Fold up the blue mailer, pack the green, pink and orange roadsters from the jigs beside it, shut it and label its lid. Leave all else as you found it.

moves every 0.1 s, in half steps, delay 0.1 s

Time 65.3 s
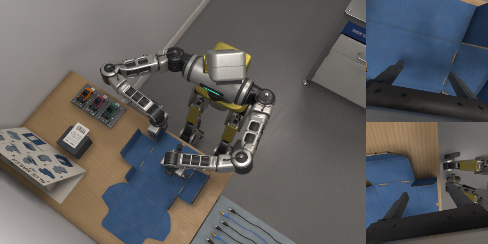C567 R466882402500600500549500587093e415829452 L484896355501600500583500444108e554828348

L500500500
R498504500 L498504500
R496526499 L494524501e493504503
R492548500 L492546500
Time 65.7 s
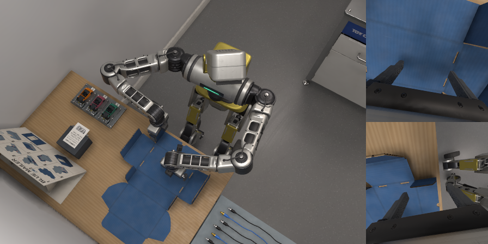C567 R466883402500600500549500587093e414830452 L484897355500600500583500444108e554828349

R491558498 L492552500
R493550493 L498546500
R492530487 L500536500
R486508480
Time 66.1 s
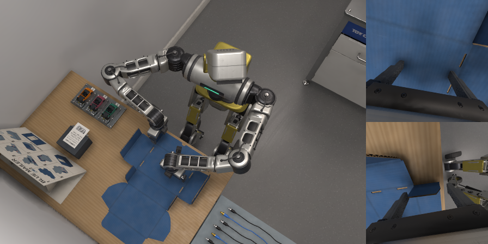C567 R465893402500600500549500587093e414834452 L483903355500600500583500444107e552831349

R486484478
R483468477
R480462469
R475466466
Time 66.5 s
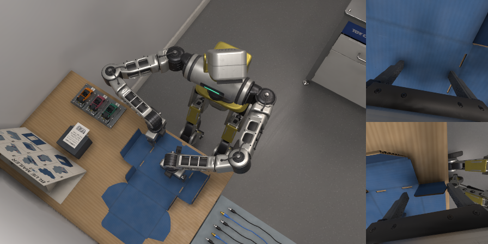C567 R462890397500600500549500587093e415832451 L483903355500600500583500444107e552831349

R481478473
hold
hold
hold
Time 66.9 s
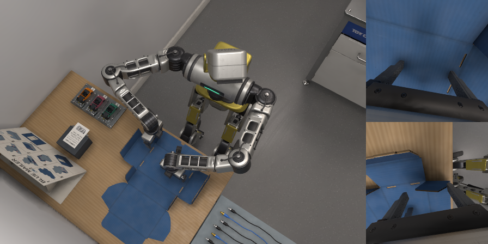C567 R460886394500600501549499587093e415831450 L483903354500600500583500444107e552831349

R484490479
R472478460
R463480446e508484478
R458492439
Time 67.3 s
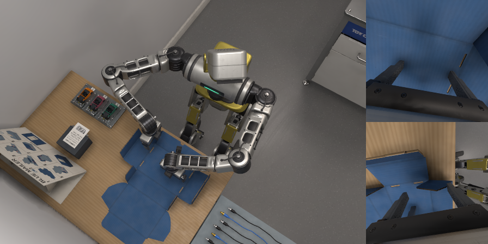C567 R457883389500600501549499587093e416829447 L482903354500600500583500444107e552831349

R458506437
R459518443
R467526453
R475528464
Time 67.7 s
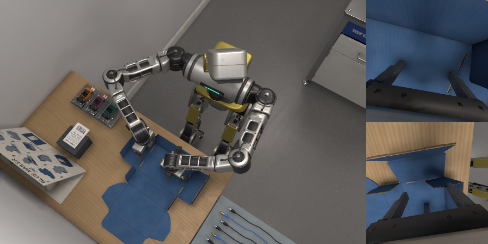C567 R449882378501600501549499587093e418830442 L482903354500600500583500444107e552831349

R484522479
R492516491
hold
hold
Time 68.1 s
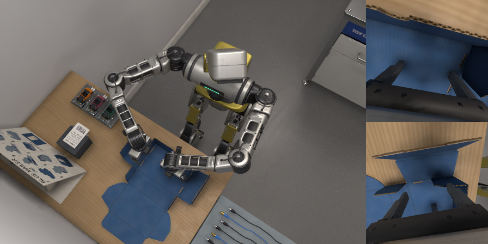C567 R447884375500600501549499587092e419830440 L482903354500600500583500444107e552831349

R501478504
R498448500498504500500
R469456455498512500500
R440488409500518500500
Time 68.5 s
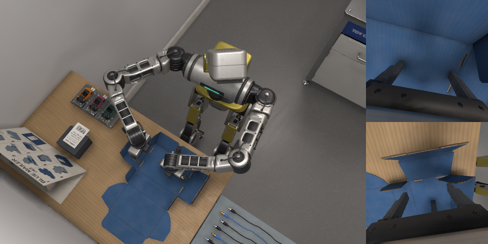C567 R447877374500600499551500586093e419828441 L482903354500600500583500444107e552831349

R435516400502518500500
R444530417500514500500
R458544439
R470550457
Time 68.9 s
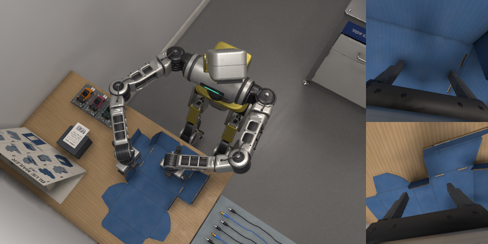C567 R435880356501600500561500579093e426828428 L482903354500600500583500444107e552831349

R483536477
R492516491
hold
hold
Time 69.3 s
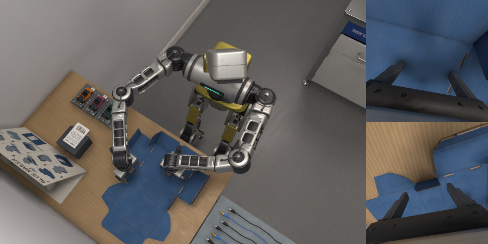C567 R432885352500600500561500579093e429831424 L482903354500600500583500444107e552831349

hold
hold
R495506495
R493508493
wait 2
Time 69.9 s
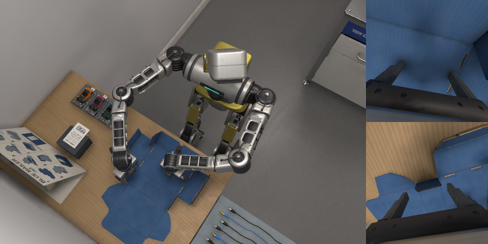C567 R432886352500600500561500579093e429832424 L482903354500600500583500444107e552831349

hold
R500538500
R503566504
R506554511
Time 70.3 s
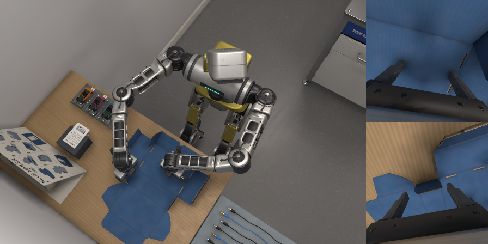C567 R432890352500600500561500579093e429833424 L482903354500600500583500444107e552831349

R509516515
R511486516500502500500
R512470518
R517466525
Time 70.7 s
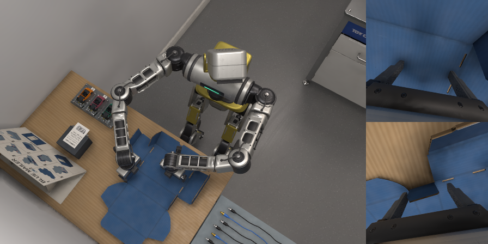C567 R434892356499600499561501579093e427835427 L482903354500600500583500444107e552831349

R518468529
R514480522
hold
hold
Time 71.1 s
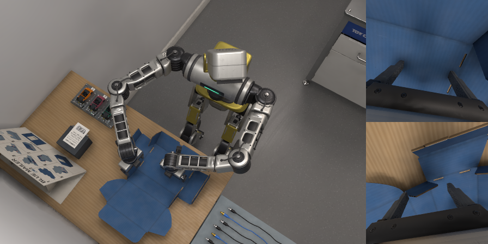C567 R437886361499600499561502579094e424832431 L482903354500600500583500444107e552831349

hold
R513494516504506497500e496488509 Le498518498
R526482532506512497500
R537484544505514495500
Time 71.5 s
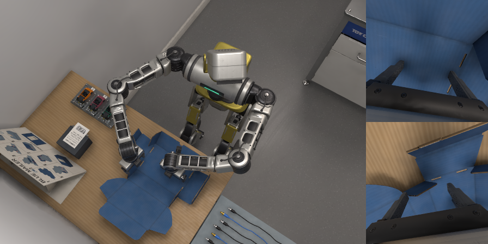C567 R439884362500600499564501577094e423831432 L482903354500600500583500444107e552831349

R539494548505516495500
R540508550507516495500
R537518546507516495500
R531524537507514495500
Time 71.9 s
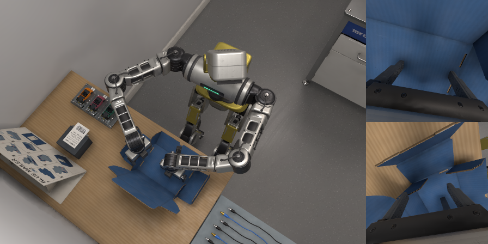C567 R447882372502600501572498570093e420829438 L482903354500600500583500444107e552831349

R522524529505510495500
R511520514505506495500
hold
hold
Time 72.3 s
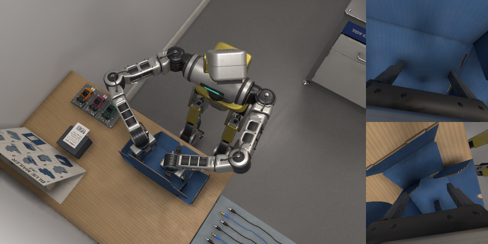C567 R451884377503600502576496565092e419830441 L482903354500600500583500444107e552831349

hold
L506482501502500500460
L513430502500500500460
L523388504495500505460
L542384508489500506460
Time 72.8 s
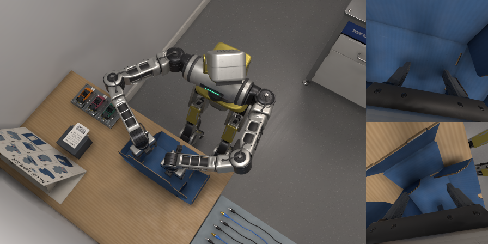C567 R451884377503600502576496565092e419830441 L484893355500600499583500444067e557824348

L566404516484500511460
L584430525480500514472
L602466534480500514500
L607496539482500512500
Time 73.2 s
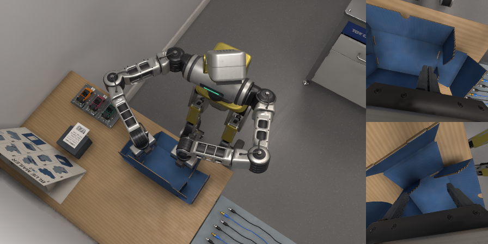C567 R451884377503600502576496565092e419830441 L497876358492599488583500444000e570814346

L581520530489500506500
L546532516494500503500
L517526505e510504498
hold
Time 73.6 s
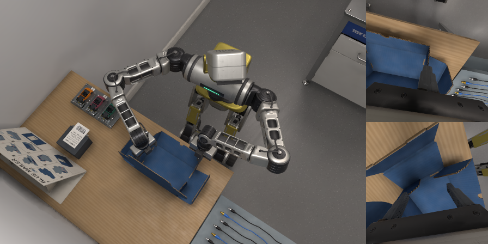C567 R451884377503600502576496565092e419830441 L514878364485597479583500444000e586813345

L500502500
hold
L500504498
L497514494
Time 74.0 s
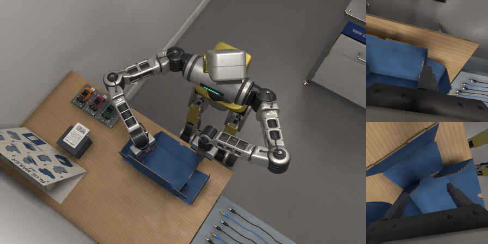C567 R451884377503600502576496565092e419830441 L514879365486597479583500444000e586813345

L494524491
L484516479504500497500
L475504466509500492500
L470508457514500489500
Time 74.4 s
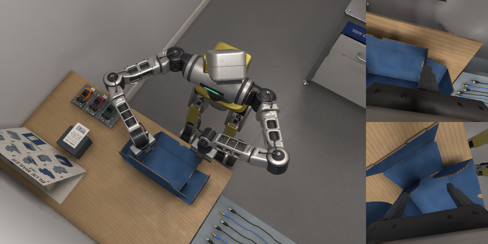C567 R451884377503600502576496565092e419830441 L513881363486597480583500444000e585814345

L468512451516500489500
L471522453516500489500
L474526458515500491500
L483524473511500492500
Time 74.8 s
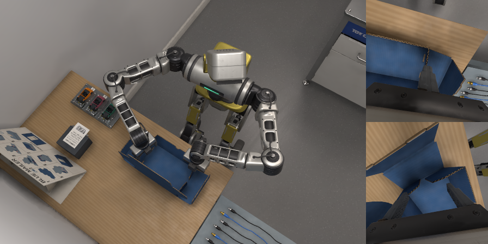C567 R451884377503600502576496565092e419830441 L507882353493599490583500444000e580817344

R498512500504498497500 L489520484507500495500
R495510505506486497500
R491510508509470494500
R489508508511462492500
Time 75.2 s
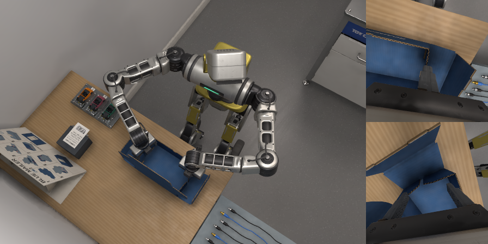C567 R451884378503600503574496568092e418830441 L504884349497600495583500444000e576820344

R489510508509464492500
R495518505498476498500
R498524502491490506500
R500524500493496505500
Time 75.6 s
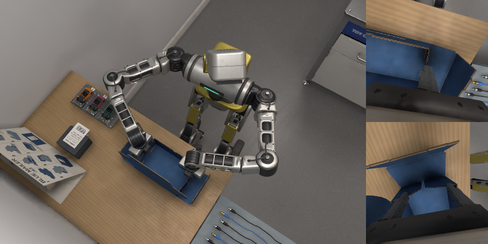C567 R449884379504600505557494582092e418830442 L504884349497600495583500444000e576819344

hold
hold
hold
L501468496507500495540
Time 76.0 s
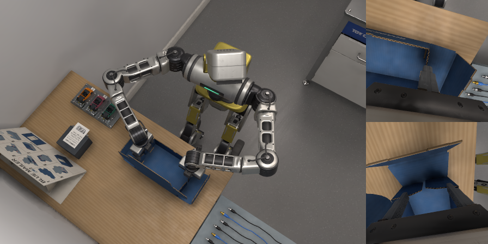C567 R449884379501600501556499583092e417830444 L504884349496600495583500444000e576820344

L501428486511500494540
L504410455511500502540e513468506
L519430429510500508540e537478503
R500520500502500500500 L547478426508500511540
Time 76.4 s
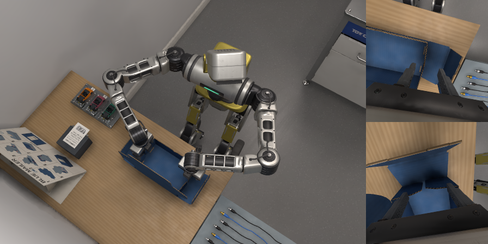C567 R449884379501600501556499583092e417830444 L505871343497600502583504444070e580814345

L564532441505500507500
L544588465
L514614487
L498582500
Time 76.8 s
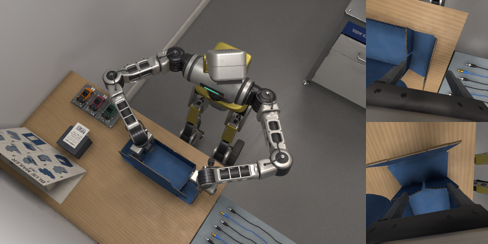C567 R449884379501600501556499583092e417830444 L515877333492600505583509445095e589820344

L498532500
hold
hold
hold
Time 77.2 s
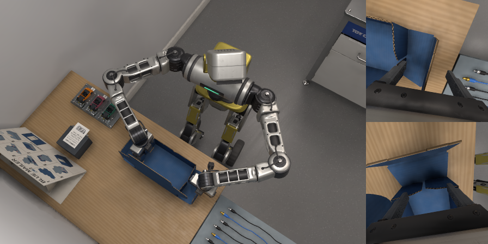C567 R449884379501600501556499583092e417830444 L515887333493600505583509445095e589825343

hold
L498500498
L497500496
hold
L498502498
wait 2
L487526507
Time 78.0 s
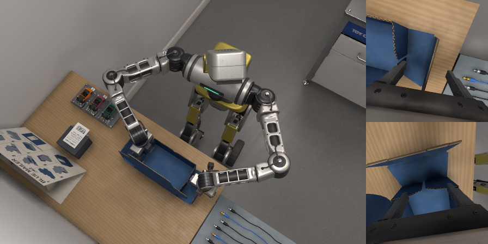C567 R449884379501600501556499583092e417830444 L515887333492600505583509445095e589825343

L476548515
L469550518
L469534518
L469510518505500505500
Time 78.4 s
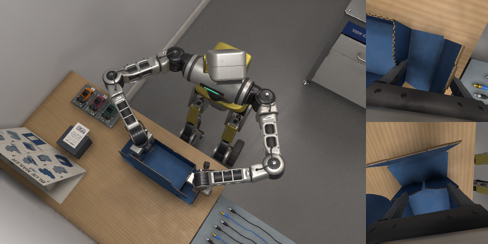C567 R449884379501600501556498583092e417830444 L510895336493600505583509444095e585828343

L471490520508500513500
L474472515514500522500e518498501
L478456512520500529500
L479450510523500534500
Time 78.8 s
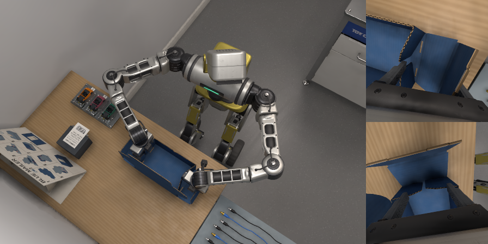C567 R449884379501600501556498583093e417831444 L504890340478597515580526446096e586829343

R498520500 L480452512525500538500
L478458512528500542500
L476460515530500543500
L474464515531500545500
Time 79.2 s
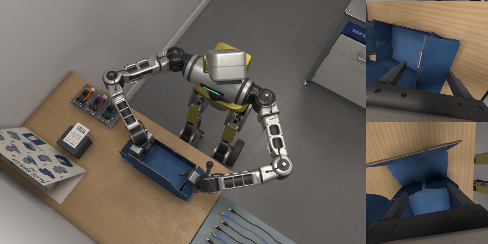C567 R449884379501600501556498583092e417831444 L500882343455584530570554453096e593833343

L474468515531500545500
L478476512533500547500
L483486509530500543468
L496510499519500527500e516538511
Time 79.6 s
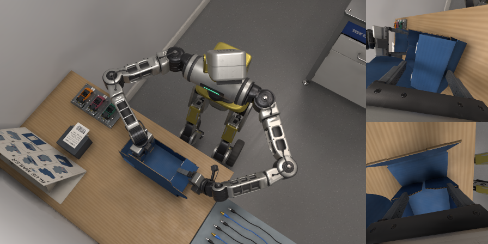C567 R449884379501600501556498583092e417831444 L496875346431556546546583469093e600843345

L507526493506500511480
L505522495
L500514498497500496500
L493512503483498477500
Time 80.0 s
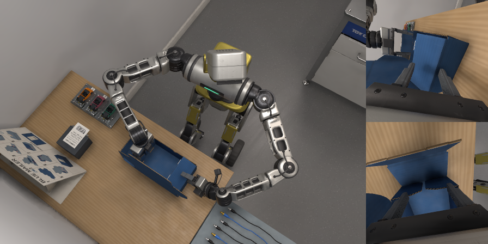C567 R449884379501600501556498583092e417830444 L496878345427547549539588473058e603849347

L489514506466494458500
L485514505456492447500
L486516503453492446500
L489518498452492448500
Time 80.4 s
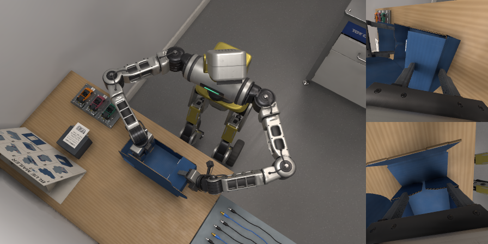C567 R449884379501600501556498583092e417830444 L494882346448581527567558454058e593834343

L491520498448492453500e422422498
L491520496447494455500e407432505
L493518495447494457492e405446512
L495518493460496471500e427464514
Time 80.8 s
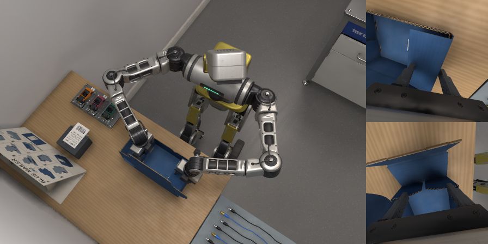C567 R449884379501600501556498583092e417830444 L493885345479597490582512444051e575820344

L495518493473498487500e459484510
L499522492485498497500e484500503
L500524492491500504486
L504528489489500508500
